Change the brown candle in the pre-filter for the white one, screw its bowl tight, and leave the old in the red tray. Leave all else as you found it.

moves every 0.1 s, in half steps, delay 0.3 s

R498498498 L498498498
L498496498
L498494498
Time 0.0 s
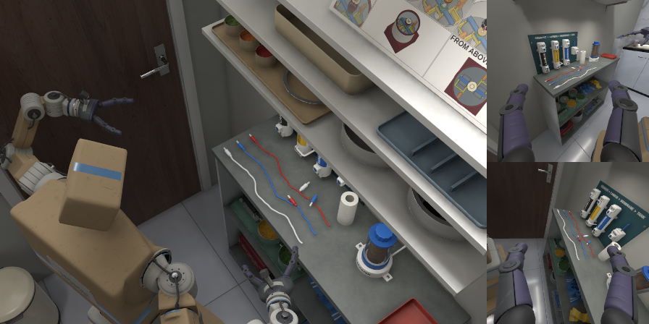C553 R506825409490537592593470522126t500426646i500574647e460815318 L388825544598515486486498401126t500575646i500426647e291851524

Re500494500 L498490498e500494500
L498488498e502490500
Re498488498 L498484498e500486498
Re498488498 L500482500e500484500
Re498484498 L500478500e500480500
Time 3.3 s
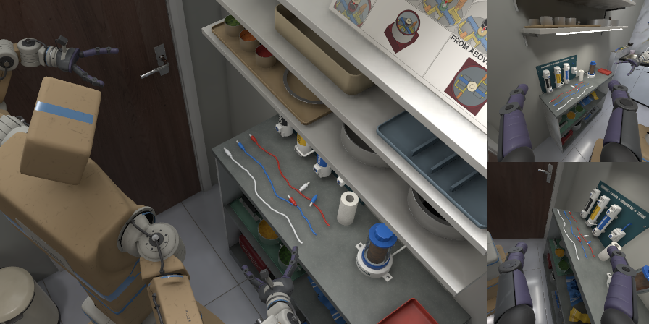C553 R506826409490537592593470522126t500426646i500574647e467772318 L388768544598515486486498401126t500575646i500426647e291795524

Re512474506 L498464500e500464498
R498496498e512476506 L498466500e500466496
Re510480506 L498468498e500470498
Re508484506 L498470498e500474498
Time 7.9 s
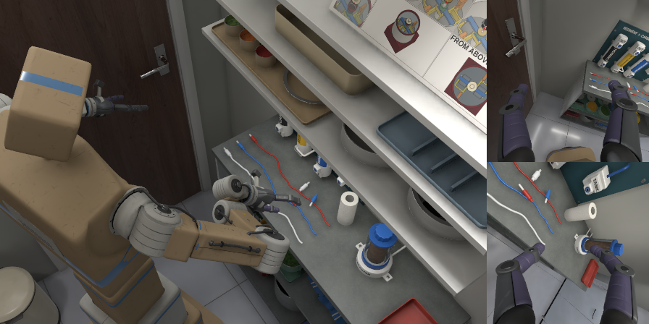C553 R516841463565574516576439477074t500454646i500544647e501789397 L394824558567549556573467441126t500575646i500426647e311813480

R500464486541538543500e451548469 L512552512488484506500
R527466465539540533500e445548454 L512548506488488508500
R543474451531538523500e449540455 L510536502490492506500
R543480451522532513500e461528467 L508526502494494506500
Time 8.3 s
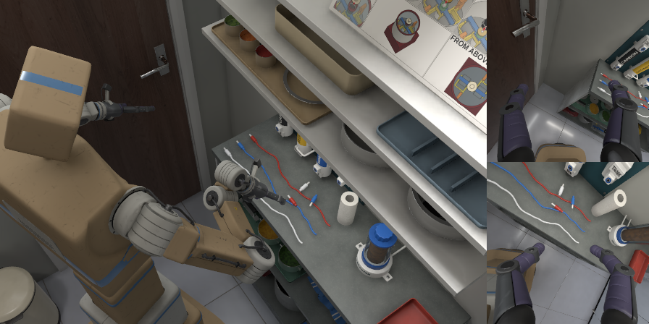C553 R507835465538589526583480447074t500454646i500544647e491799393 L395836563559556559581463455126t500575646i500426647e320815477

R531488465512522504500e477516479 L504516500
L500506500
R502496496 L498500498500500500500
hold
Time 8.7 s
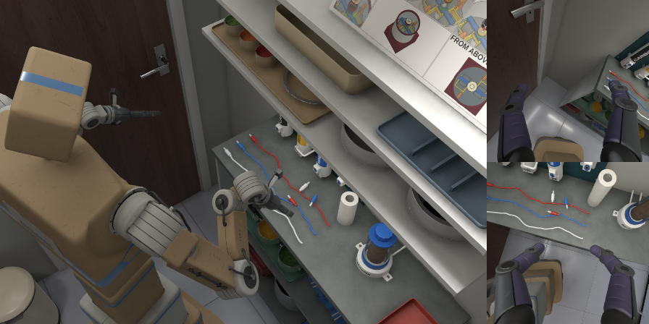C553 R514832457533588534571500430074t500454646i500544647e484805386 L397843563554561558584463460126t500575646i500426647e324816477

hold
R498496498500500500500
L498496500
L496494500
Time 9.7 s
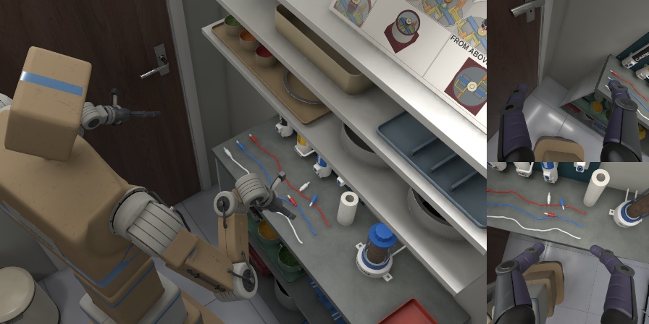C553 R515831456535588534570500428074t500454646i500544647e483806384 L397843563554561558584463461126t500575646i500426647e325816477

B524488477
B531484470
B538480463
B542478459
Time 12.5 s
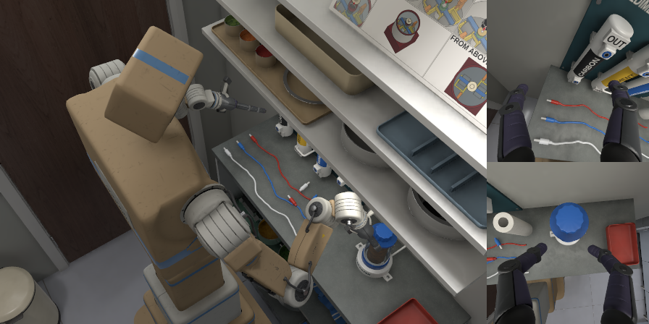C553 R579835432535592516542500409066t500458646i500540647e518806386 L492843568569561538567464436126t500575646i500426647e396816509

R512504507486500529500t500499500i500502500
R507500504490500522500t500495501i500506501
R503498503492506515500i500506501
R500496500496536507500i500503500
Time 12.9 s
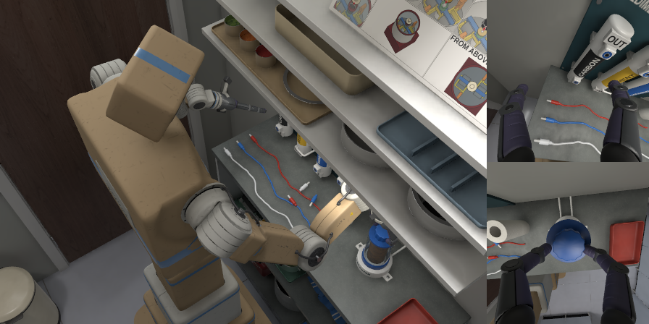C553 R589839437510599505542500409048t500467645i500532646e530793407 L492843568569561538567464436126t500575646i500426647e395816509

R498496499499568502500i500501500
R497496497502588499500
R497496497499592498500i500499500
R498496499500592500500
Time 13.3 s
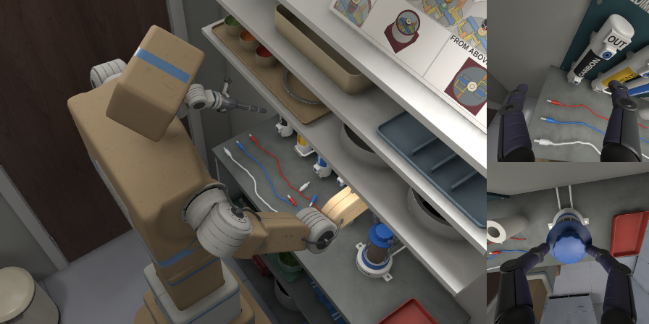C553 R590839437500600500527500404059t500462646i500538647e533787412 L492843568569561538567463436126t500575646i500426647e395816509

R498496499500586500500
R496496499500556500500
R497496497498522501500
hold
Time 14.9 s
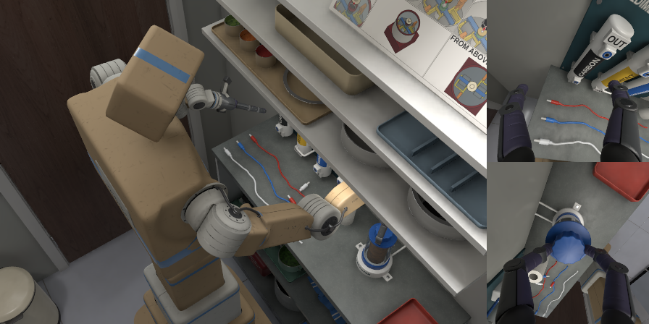C553 R590840437500600500448500415044t500470645i500531646e535782416 L492843568569561538567463436126t500575646i500426647e395816509

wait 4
R497496497500498500500
R497496497500482500500
R497496497500464500500
R497496497501446498500
R497496497502428499500
R497496497500410500500
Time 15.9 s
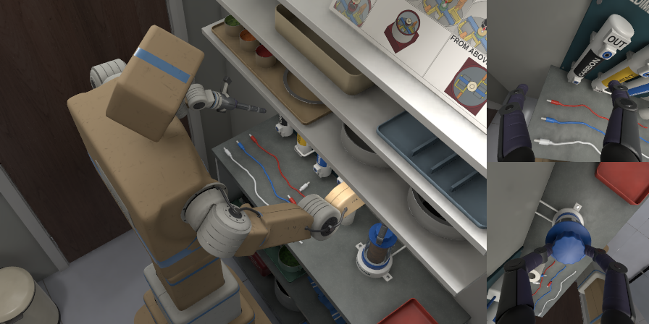C553 R590840437500600500458500409044t500471645i500531646e535783416 L492843568569561538567463436126t500575646i500426647e395816509

R498496499500396500500
R498496499502388499500
R498496499502386499500
R498496499502390499500
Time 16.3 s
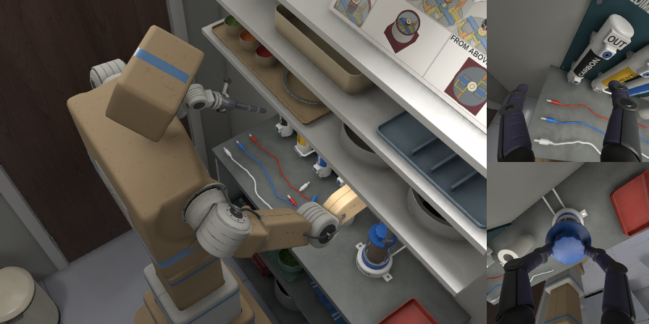C553 R590840437500600499506500400044t500471645i500531646e534786413 L492843568569561538567463436126t500575646i500426647e395816509

R498496499500388500500
R498496501500388500500
R498496501502388499500
R498496501502390499500
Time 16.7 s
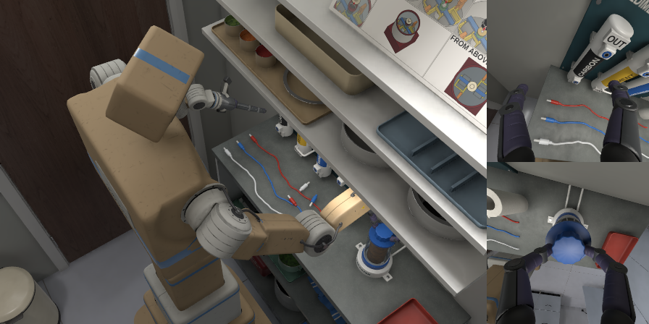C553 R590839437500600500575500434044t500471645i500531646e532790410 L492843568569561538567464436126t500575646i500426647e395816509

R498496501500390500500
R496496501500386500500
R496496501501388502500
R496496501501390502500
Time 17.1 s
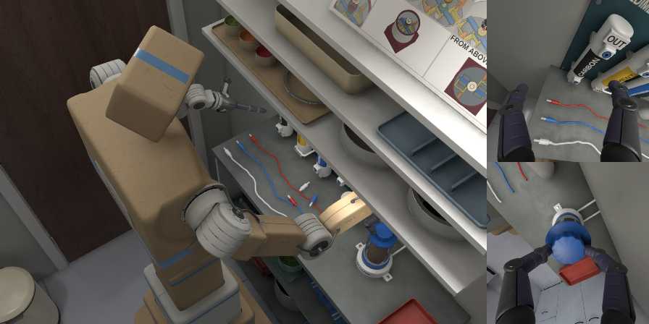C553 R590839437500600500600500507044t500470645i500530646e530793409 L492843568569561538567464436126t500575646i500426647e395816509

R496496501501388502500
R494496502500386500500
R494496502500388500500
R494496502500390500500
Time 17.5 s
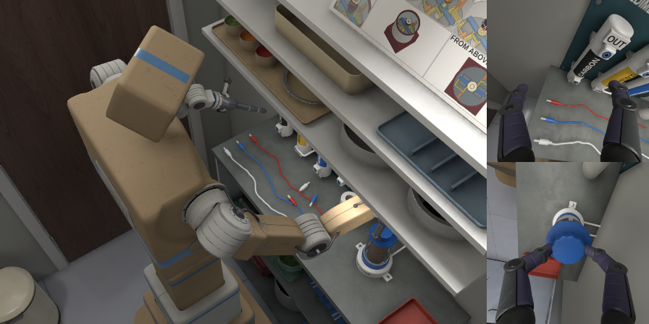C553 R590839437500600500564500577044t500470645i500530646e529793409 L492843568569561538567464436126t500575646i500426647e395816509

R494496502501388502500
R494496500501390502500
R494496500500388500500
R494496500498386501500
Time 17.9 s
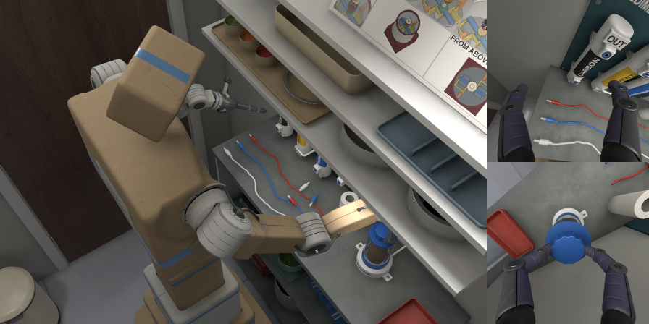C553 R590839437500600500491500600044t500470645i500530646e529793410 L492843568569561538567464436126t500575646i500426647e395816509

R494496500498386501500
R495496497500388500500
R495496497500390500500
R495496497500388500500
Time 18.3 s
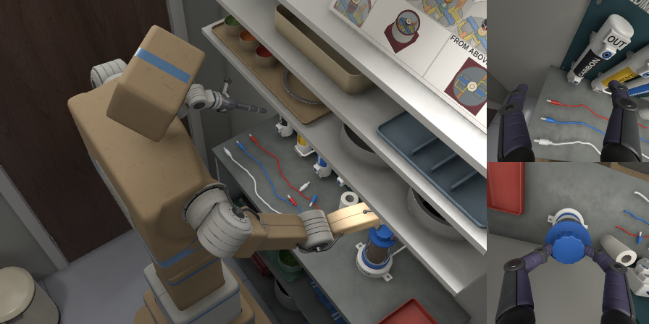C553 R590839437500600500422500563044t500470645i500530646e531790411 L492843568569561538567464436126t500575646i500426647e395816509

R495496497498390501500
R495496497498388501500
R497496497500394500500e524472489
R497496497501432502500
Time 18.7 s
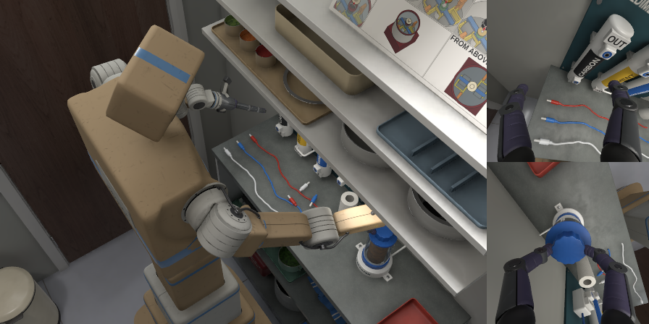C553 R590839438500600500401500490044t500470645i500530646e535786411 L492843568569561538567463436126t500575646i500426647e395816509

R496496495500472500500
hold
hold
R497496497500500500500t500522493i500466488
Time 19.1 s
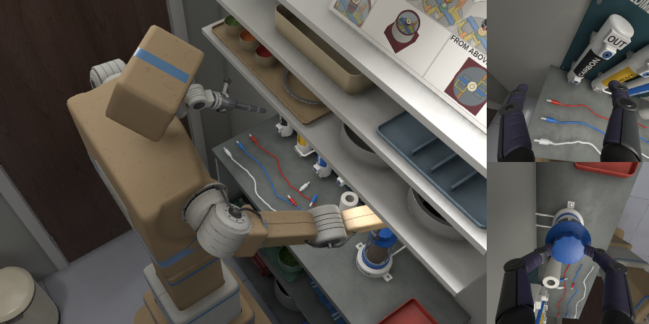C553 R590839438500600500424500435044t500470645i500530646e539781409 L491843568569561538567463436126t500575646i500426647e395816509

R497496497500498500500t500508498i500488497
R497496497500502500500t500499500i500501500
R497496497500510500500t500497500i500503500
R497496497500528500500t500495500i500504500
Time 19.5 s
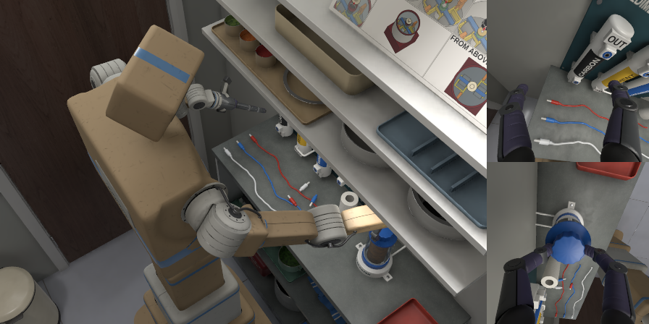C553 R590839438500600500425500434044t500470645i500531646e539781409 L492843568569561538567463436126t500575646i500426647e395816509

R497496497500548500500i500503500
R495496497500578500500
R496498499500602500500
R494496500499614498500t500499500i500501500
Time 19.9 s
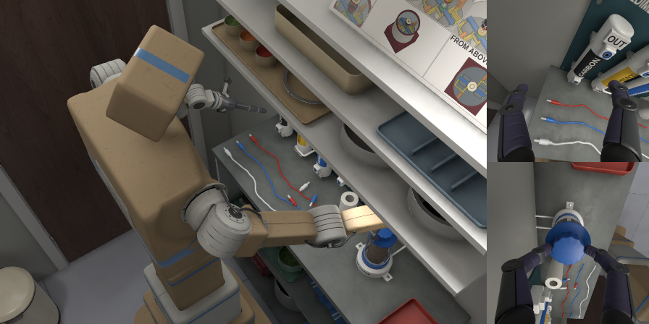C553 R590839437500600500417500444052t500466645i500534646e539782409 L492843568569561538567464436126t500575646i500426647e395816509

R496496499499616498500
R496496499499616498500
R498498499500614500500t500499501
R498498499500616500500
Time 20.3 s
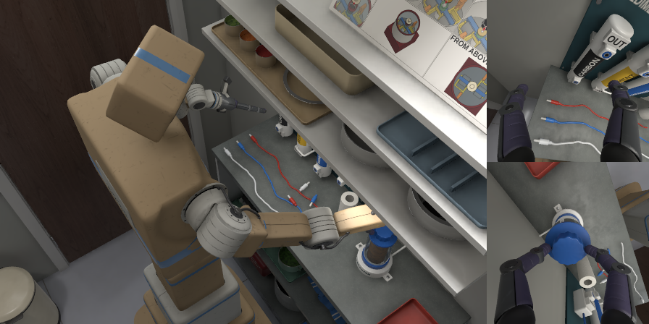C553 R590839437500600500401500513055t500464645i500536646e535786411 L492843568569561538567464436126t500575646i500426647e395816509

R498496499500616500500
R496496499499616498500
R498496499499616498500
R498498499500614500500
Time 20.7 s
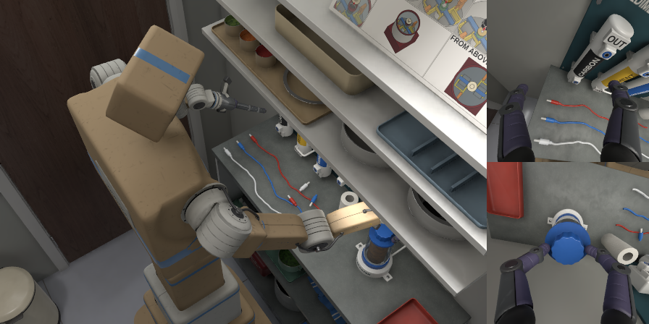C553 R590839437499600500441500581056t500463646i500536646e531790411 L492843568569561538567464436126t500575646i500426647e395816509

R498498499500614500500
R498498499500616500500
R498496499499616498500
R498496499499616498500
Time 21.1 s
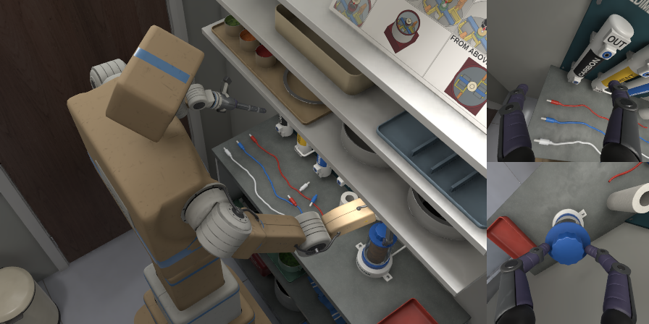C553 R590839437499600500519500598056t500463646i500536646e530792410 L492843568569561538567464436126t500575646i500426647e395816509

R496498499500616500500
R498498499500614500500
R498496499500616500500
R498496499500616500500
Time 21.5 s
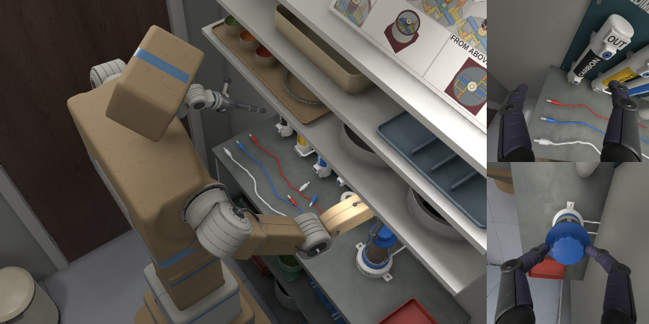C553 R590839437500600500585500553056t500463646i500536646e529793409 L492843568569561538567464436126t500575646i500426647e395816509

R498496499500616500500
R498496499499616498500
R498496499499616498500
R498498499500616500500
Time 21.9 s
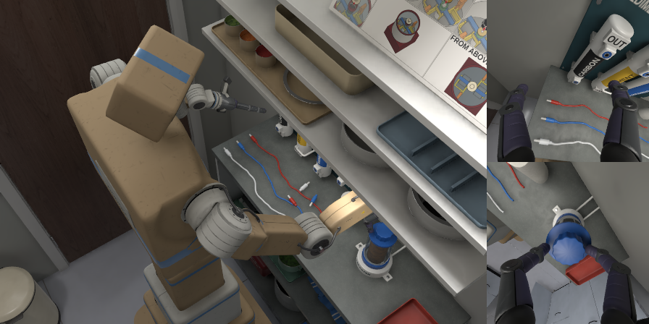C553 R590839437499600500596501474056t500463646i500536646e530792409 L492843568569561538567464436126t500575646i500426647e395816509

R498496499500616500500
R498496499500614500500
R498496499500618500500
R498496499500614500500
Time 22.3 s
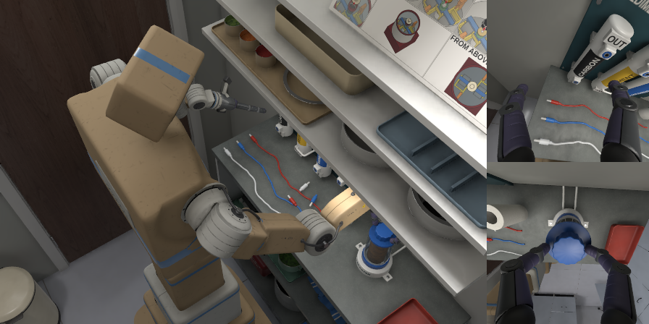C553 R590839437500600500547500412056t500463646i500536646e532790410 L492843568569561538567464436126t500575646i500426647e395816509

R496496499498610501500e512464532
R495498497498570501500
R496496499500528500500
R497496497500504500500
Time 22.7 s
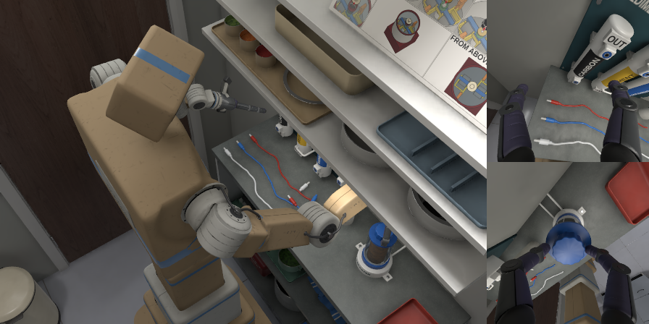C553 R590839437500600500467500405056t500463646i500536646e534785413 L492843568569561538567464436126t500575646i500426647e395816509

R495496497
Rt500506500i500495501
Rt500511500
Rt500505500i500495500
Rt500502500i500499500
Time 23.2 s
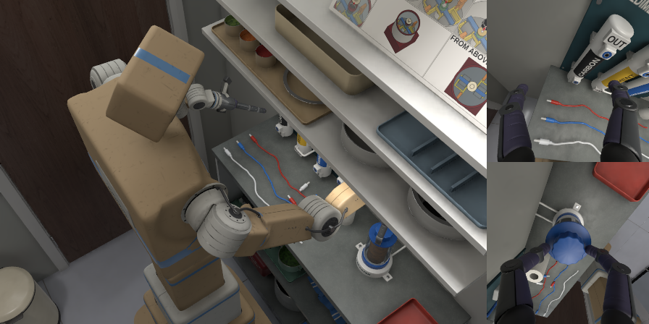C553 R590839437500600500447500415056t500463646i500536646e535782416 L492843568569561538567463436126t500575646i500426647e395816509

Rt500511497i500483496
Rt500522493i500467489
R497496497500492500500t500531488i500456481
R497496497500456500500t500530488i500458481
R497494497499416498500t500531488i500457481
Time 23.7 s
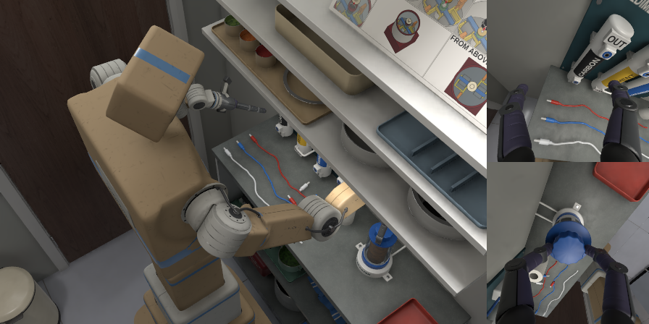C553 R590839437500600500448500415046t500469646i500532647e535782416 L492843568569561538567464436126t500575646i500426647e395816509

R497494497501394498500i500457480
R497494497502386499500t500530488
R498494499500386500500
R498494499500388500500
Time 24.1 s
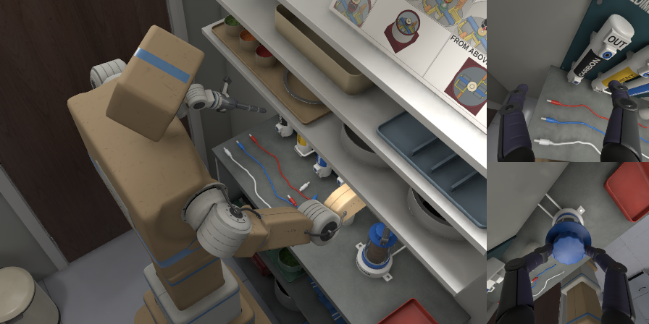C553 R590839437500600499484499401044t500471646i500531647e535785414 L492843568569561538567463436126t500575646i500426647e395816509

R498494499502390499500
R498494499502388499500
R498494499502386499500
R498494501500388500500
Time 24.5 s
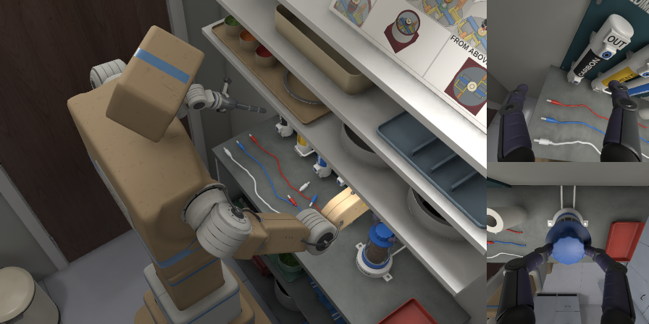C553 R590839437500600499559500420044t500471646i500531646e532789410 L492843568569561538567464436126t500575646i500426647e395816509

R498494501500388500500
R498494501500390500500
R498494501501388502500
R496494501501390502500
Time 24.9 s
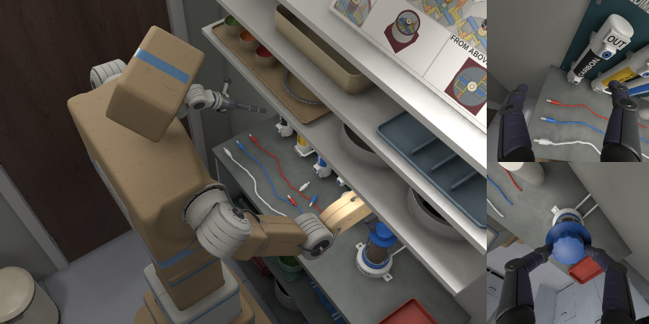C553 R590839437500600500599500487044t500471646i500531646e530792409 L492843568569561538567464436126t500575646i500426647e395816509

R496494501500386500500
R496494501500388500500
R496494501501388502500
R494494502501390502500
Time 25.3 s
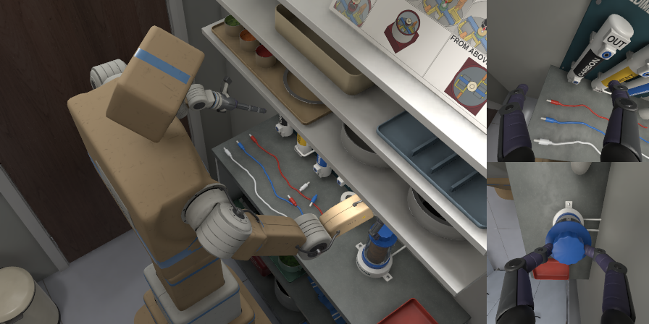C553 R590839437500600500573500569044t500471646i500531646e529793409 L492843568569561538567464436126t500575646i500426647e395816509

R494494502500386500500
R494494502500386500500
R494494502500388500500
R494494500498388501500
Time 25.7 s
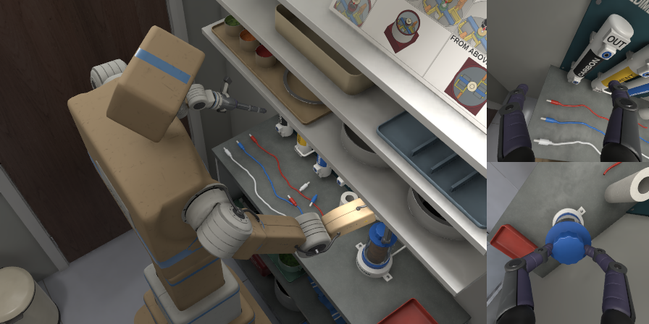C553 R590839437500600500512500599044t500471646i500531646e529793410 L492843568569561538567464436126t500575646i500426647e395816509

R494494500498390501500
R494494500498388501500
R493494498500388500500
R493494498500386500500
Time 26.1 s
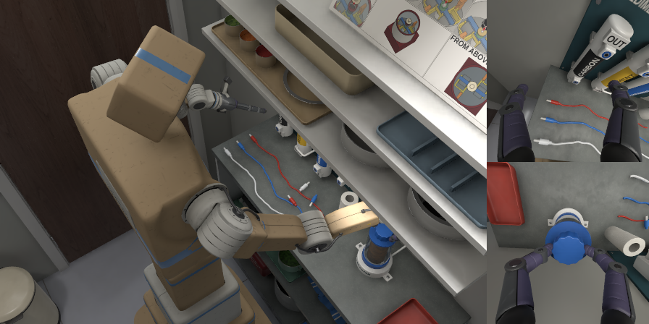C553 R590839437500600500437500577044t500471646i500531646e531791411 L492843568569561538567464436126t500575646i500426647e395816509

R495494497498390501500
R495494497498388501500
R495494497500386500500
R495494497500394500500
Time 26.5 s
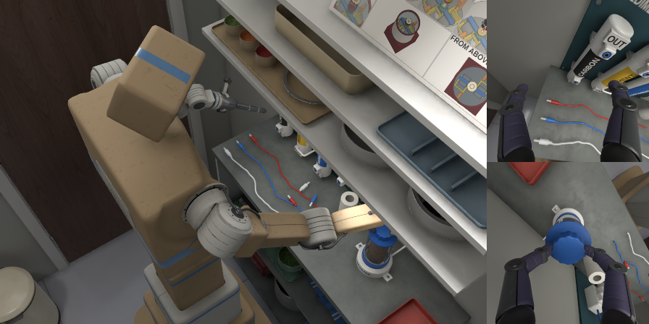C553 R590839437500600500400500510044t500470646i500531646e533788411 L492843568569561538567464436126t500575646i500426647e395816509

R494494495500432500500
R496494495500472500500
hold
hold
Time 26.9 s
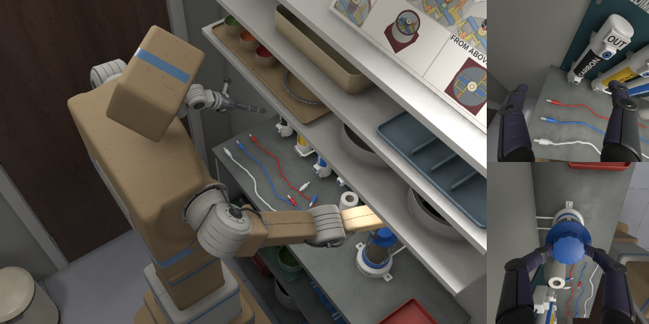C553 R590838438500600500421500439044t500471646i500531646e538782410 L492843568569561538567464436126t500575646i500426647e395816509

R497494497500500500500t500523492i500466487
Rt500508498i500488497
Rt500499500i500501500
R497494497500510500500t500497500i500503500
R497496497500528500500t500495500i500504500
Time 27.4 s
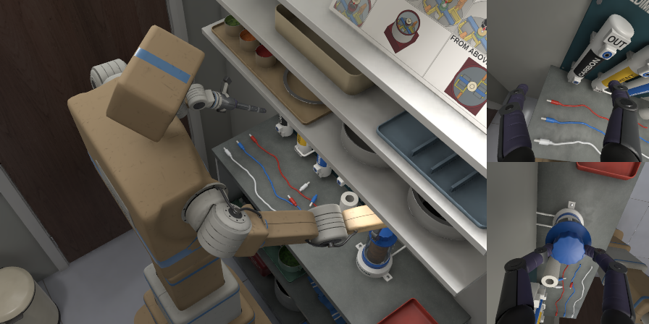C553 R590838438500600500425500434044t500470646i500531646e539781409 L492843568569561538567464436126t500575646i500426647e395816509

R495496497500548500500t500494500i500505500e485518507
R495496497500578500500
R495496497499602498500t500498500i500501500
R496498499499614498500
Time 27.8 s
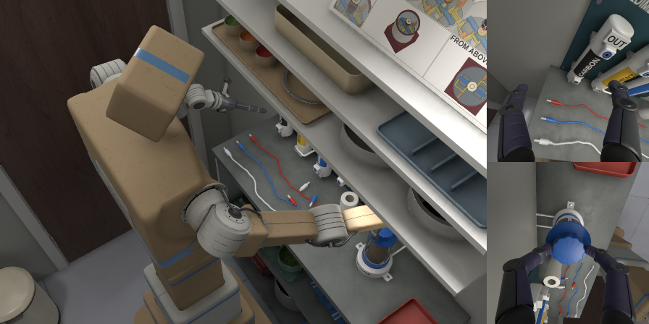C553 R590838437500600500420500440051t500467646i500534647e539781409 L492843568569561538567464436126t500575646i500426647e395816509

R494498500500616500500
R496496499500614500500
R498496499500614500500
R498498499500614500500
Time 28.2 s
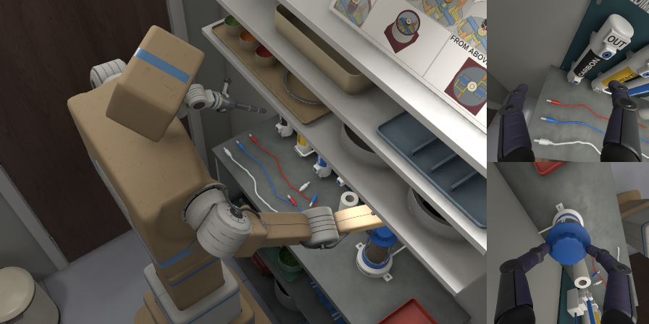C553 R590838437500600500400500502058t500463646i500537647e534787411 L492843568569561538567464436126t500575646i500426647e395816509

R498496499500614500500
R496496499500616500500
R498496499500618500500
R498498499500614500500
